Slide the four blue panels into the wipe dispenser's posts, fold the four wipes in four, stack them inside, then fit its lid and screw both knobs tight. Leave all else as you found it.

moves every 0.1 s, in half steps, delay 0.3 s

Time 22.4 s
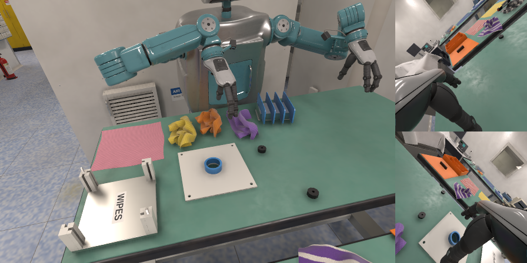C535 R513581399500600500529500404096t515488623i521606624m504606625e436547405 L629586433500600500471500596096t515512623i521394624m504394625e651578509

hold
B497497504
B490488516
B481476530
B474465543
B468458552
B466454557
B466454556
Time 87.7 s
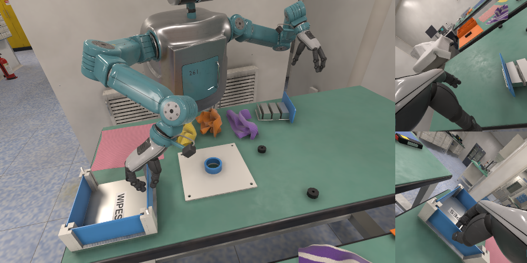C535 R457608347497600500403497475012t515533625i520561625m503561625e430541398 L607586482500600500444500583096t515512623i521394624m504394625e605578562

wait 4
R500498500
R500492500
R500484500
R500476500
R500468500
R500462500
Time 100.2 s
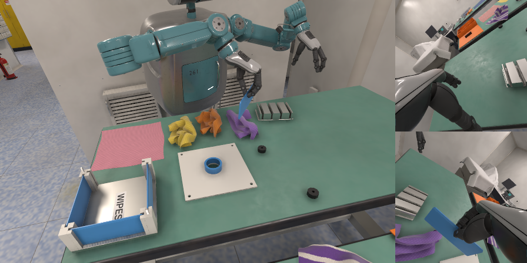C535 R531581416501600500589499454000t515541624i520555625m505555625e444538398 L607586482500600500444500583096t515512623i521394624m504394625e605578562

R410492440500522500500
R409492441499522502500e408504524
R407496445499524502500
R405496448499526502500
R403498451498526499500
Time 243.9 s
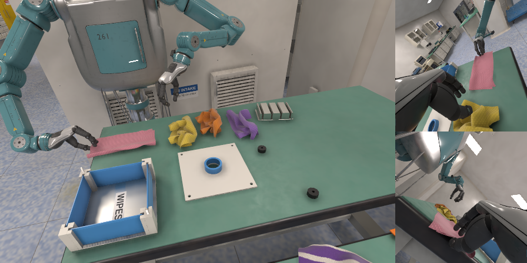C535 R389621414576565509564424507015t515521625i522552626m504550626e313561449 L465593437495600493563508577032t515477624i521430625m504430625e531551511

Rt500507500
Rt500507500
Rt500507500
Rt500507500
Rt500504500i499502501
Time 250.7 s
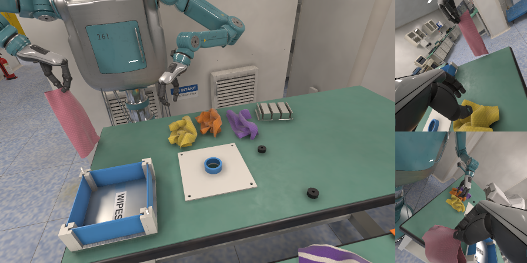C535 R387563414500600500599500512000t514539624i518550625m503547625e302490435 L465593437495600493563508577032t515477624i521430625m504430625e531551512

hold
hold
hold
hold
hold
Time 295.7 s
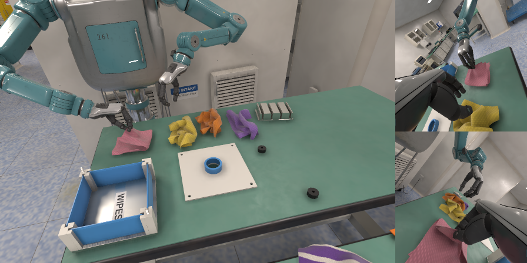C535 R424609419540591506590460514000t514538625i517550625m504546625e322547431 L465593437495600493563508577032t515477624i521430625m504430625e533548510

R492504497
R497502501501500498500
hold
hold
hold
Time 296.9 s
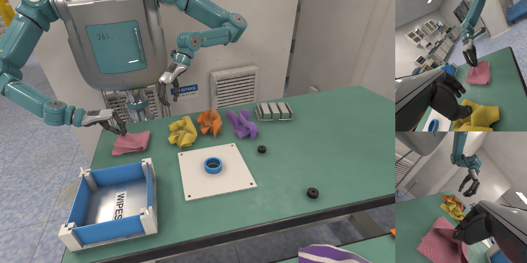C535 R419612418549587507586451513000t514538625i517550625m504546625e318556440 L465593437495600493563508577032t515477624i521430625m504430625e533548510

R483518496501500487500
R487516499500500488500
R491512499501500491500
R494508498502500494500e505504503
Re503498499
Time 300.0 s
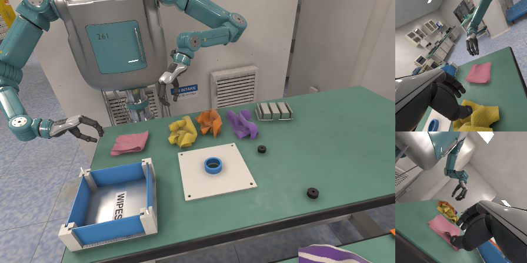C535 R396611411564576510576436512026t516527624i521568625m504567625e309559450 L465593437495600493563508577032t515477624i521430625m504430625e533548510

hold
R500500500t500493500i500506500m500507500 L495504497500496500500t500505500i500495500m500494500
R498500499t500488500i500511500m500512500 L491508492502490501500t500511500i500489500m500489500
R495502497499502497500t500483500i500516500m500517500 L484516487503482499500t500515500i500486500m500485500
R493502496t500483500i500516500m500516500 L480522483503474499500
R493504496500502496500 L475524479503470499500
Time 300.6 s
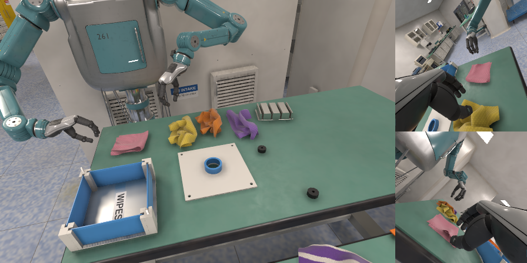C535 R394610410564576510575435512028t515526624i521569625m504568625e308558450 L465593437495600493562508578033t515477624i521429625m504429625e533548510

R494504494e507514507 L474526478504470498500i500498500
R494504494500502496500e508516510 L474528478504468498500
R493502496500502496500e507512507 L475528476504468498500
R493502496500502496500e507508504 L475526476504468498500
R493504496 L472526477503468499500
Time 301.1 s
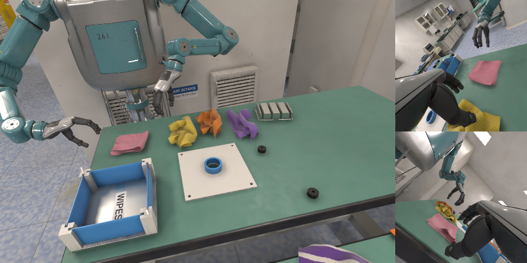C535 R392611409566575509574433511068t515505624i521588625m504588625e309560451 L459599432497600495543505590062t515492624i521415625m504414625e523561507

R494504494502502497500 L474528478501468498500
R496504495502502494500 L475528479502470497500
R498512496502500494500 L477530480504474498500
R501520498500500493500 L477532480503476499500
R504524500501500491500e532526506 L480538483500478500500
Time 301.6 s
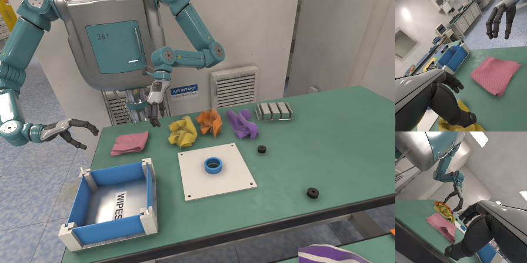C535 R391611408569572509572431509069t515504624i521589625m504589625e310562453 L452606426499600498514502599063t515492624i521415625m504414625e507574502

R506530502501500491500 L484540485498480499500
R506530502500500493500 L487536487498484499500
R506528499502500494500 L488530490500488500500
R504522500 L490524493
R504518500 L492518497
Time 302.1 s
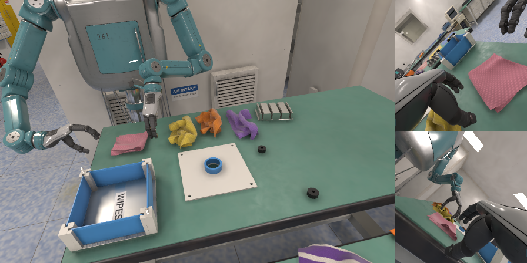C535 R391616408574567509566425508069t515504624i521589625m504589625e317567453 L447615421500600500492500600063t515492624i521415625m504414625e493580500

R503512499 L496512500
R503508499 L498508499
R500504500
L500502500
hold
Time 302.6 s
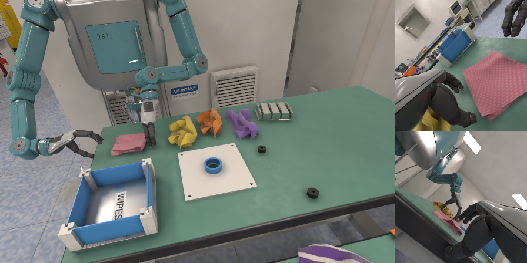C535 R392622408576564510564423508069t515504624i521589625m504589625e324569452 L445621420500600500487500599063t515492624i521415625m504414625e489581500

hold
L496500500
L491500499
L485500497
L482500495
L477498495500498500500
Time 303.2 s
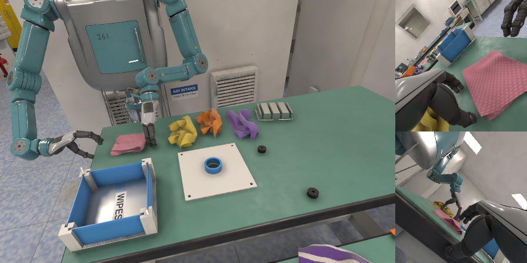C535 R392622408576565510564424508069t515504624i521589625m504589625e324569451 L444622420500600500487500599063t515492624i521415625m504414625e489582500

L474498495
L474500495
L474500495
L476500494
L474500495e486500489
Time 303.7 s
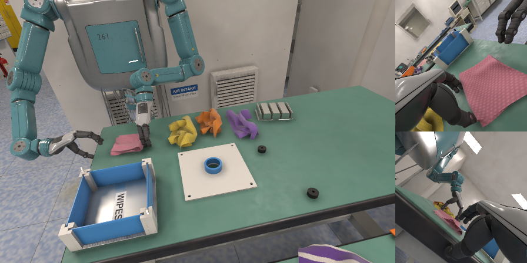C535 R392622408576565510564424508069t515504624i521589625m504589625e324569451 L439622419500600500486500599063t515492624i521415625m504414625e484582498

L476500496
L474500495
L476500494
L476500494
L474500495
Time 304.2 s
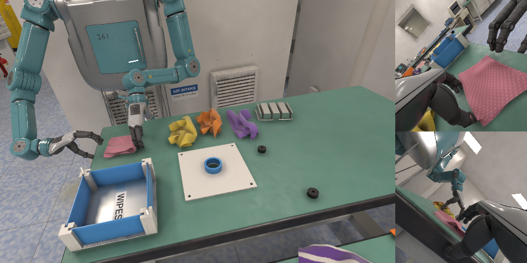C535 R392622408576565510564424508069t515504624i521589625m504589625e324569451 L432622417500600500486500599063t515492624i521415625m504414625e479583495

L476500496
L476500496
L474500495
L474500495
L479500496
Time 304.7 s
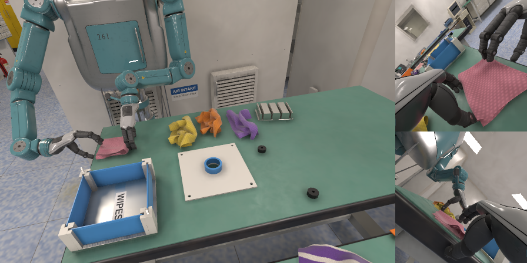C535 R392622408576565510564424508069t515504624i521589625m504589625e324569451 L426622416500600500486500599063t515492624i521415625m504414625e473583493

L483498496
L489500498
hold
L498500499
hold
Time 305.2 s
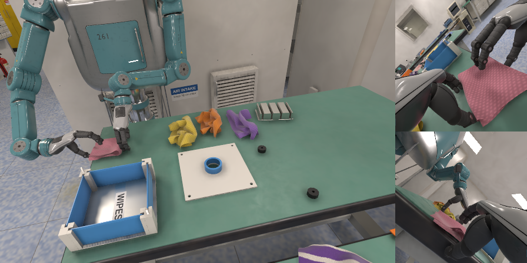C535 R392622408576565510564424508069t515504624i521589625m504589625e324569451 L420622415500600500486500599063t515492624i521415625m504414625e469582491

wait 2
L496500500
L491500499
R500500500498502499500 L485500497
Re505508508 L482500498
L481500497
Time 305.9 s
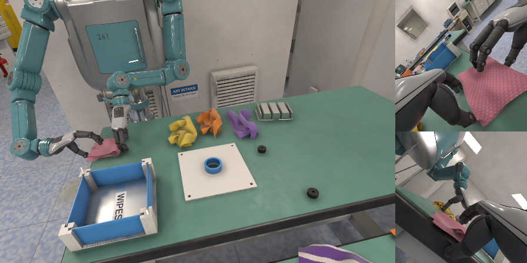C535 R392622408576565510564424508069t515504624i521589625m504589625e324569451 L419622415500600500486500599063t515492624i521415625m504414625e468582491

R502500501 L481500497
R502496501 L487500499e498496489
R502490501 L491500499e507496485
R502486501
R503486499
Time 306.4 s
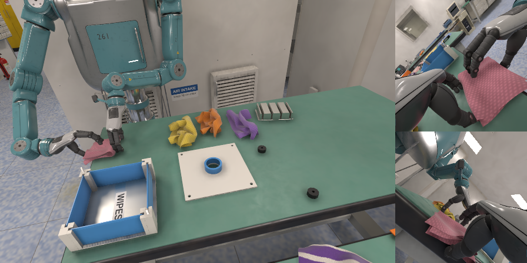C535 R393622408576564508564423508069t515504624i521589625m504589625e324570453 L414622414500600500486500599063t515492624i521415625m504414625e464582489

R500488500
R500490500
hold
hold
hold
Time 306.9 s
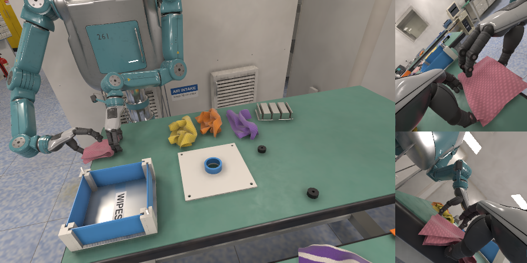C535 R393619408576564508564424508069t515504624i521589625m504589625e322570454 L413622414500600500486500599063t515492624i521415625m504414625e465581487

Rt500505500i500493500m500495500
R500498500501498498500
R498498499t500505500m500495500 L503500499
R497502498t500505500i500494500m500495500
Rm500495500 L504500500
R496502500t500504500i500495500m500495500 L508498503499500502500
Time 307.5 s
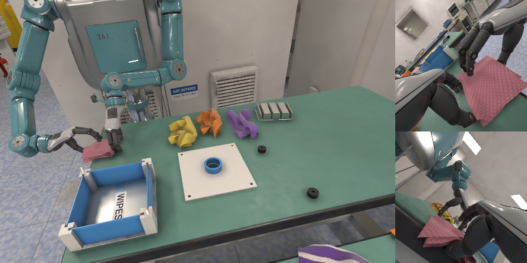C535 R393618408576564509563423508061t516508624i521583625m504585625e322570454 L413622414500600500486500599063t515492624i521415625m504414625e465581487

R496502500t500504500i500495500m500495500 L514494504499502502500
R496504500t500504500i500495500m500495500 L518490505500506500500
R496504500t499504500i500496500m500495500 L523484505500510500500
R496504500t499504500i500496500m500495500 L527478506500514500500
R496502500t500504500i500496500m500495500 L530472510500518500500
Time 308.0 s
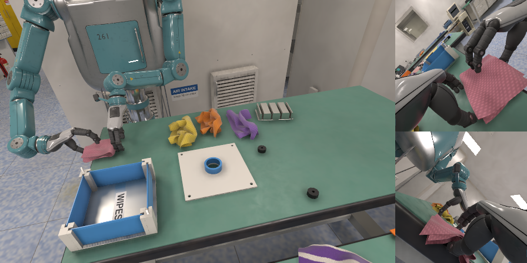C535 R392619408576564509563423508048t516514624i521576625m504577625e322569453 L416621414499600499487501599063t515492624i521415625m504414625e467582488

R496502500t500505500i500496500m500495500 L531468511500518500500
R496502500t500505500i500496500m500495500 L534468510500518500500
R496504500t500505500i500496500m500495500 L534468510500520500500
R496504500t500505500i500496500m500495500 L535468513500520500500
Rt500505500i500496500m500495500 L535468513500520500500
